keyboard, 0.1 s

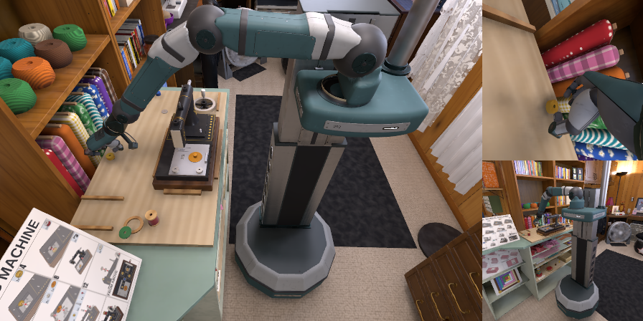R -456 694 637, -13 94 32, -94 -2 -34, 24, tips 16 20 107, 17 74 108, 6 43 74. Base. Camera 1606, 2 75 66, 100 -2 0

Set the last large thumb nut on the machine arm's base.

> f1
